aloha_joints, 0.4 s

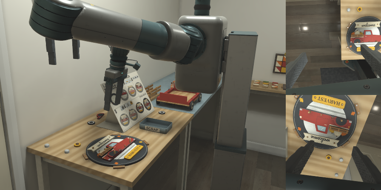R joints 85 -4 -92 116 -103 95 121, 395 136 252, 15 0 -99, 2 100 0, 91. L joints 111 59 -85 117 111 -106 61, 485 331 479, 0 0 -100, 0 -100 0, 128. Torso joints 829. Base. Camera -116 1121 636, 33 -90 -29, -93 -36 2
[1.944, 1.038, -1.475, 2.039, 1.937, -1.849, 1.062, 1.00, 1.487, -0.075, -1.601, 2.022, -1.790, 1.660, 2.107, 0.71, 0.829, 0.000, 0.000, 0.000]

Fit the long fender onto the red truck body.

[1.944, 1.041, -1.475, 2.040, 1.937, -1.849, 1.060, 1.00, 1.530, 0.237, -1.530, 2.023, -1.627, 1.609, 1.359, 0.71, 0.829, 0.000, 0.000, 0.000]
